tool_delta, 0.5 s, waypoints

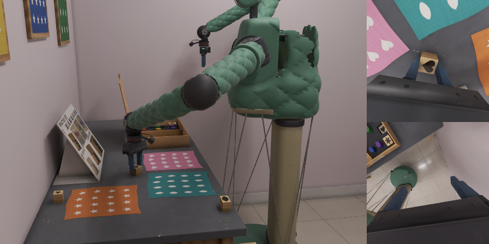R 132 241 2513, 0 100 0, 9 0 100, 110. L -218 600 1568, 0 100 -1, -57 0 -82, 39. Base. Camera 635, 0 24 97, 100 1 0

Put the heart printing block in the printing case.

R500500500 L499499470500499499490 B500500500
